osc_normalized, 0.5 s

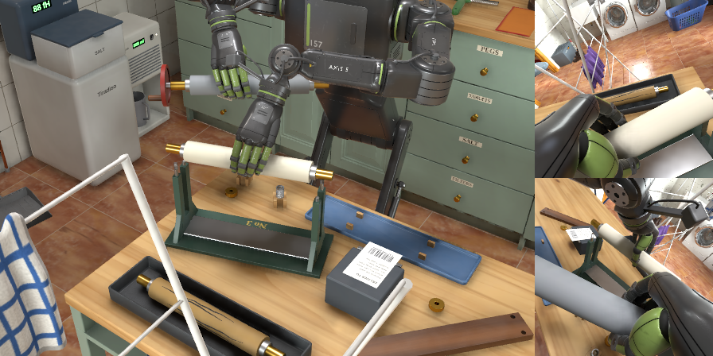R 386 -104 278, -11 22 -97, 89 45 0, 30, tips 15 24 124, 21 70 125, 5 68 125, -12 67 121, -27 73 109. L 581 -12 223, 5 -23 -97, -99 -16 -1, 36, tips 14 -21 124, 21 -73 125, 3 -72 125, -13 -72 122, -27 -74 109. Base. Camera 1578 539 1011, -72 -36 -59, -44 90 0

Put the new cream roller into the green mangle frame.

[0.000, 0.000, 0.000, 0.000, 0.000, 0.000, 0.69, 0.000, 0.000, 0.000, 0.000, 0.000, 0.000, 0.000, 0.000, 0.000, 0.000, 0.000, 0.000, 0.000, 0.000, 0.000, 0.000, -0.011, -0.095, 0.016, -0.004, -0.014, 0.56, 0.000, 0.000, 0.000, 0.000, 0.000, 0.000, 0.000, 0.000, 0.000, 0.000, 0.000, 0.000, -0.006, 0.001, -0.001, 0.000, 0.000, 0.000]
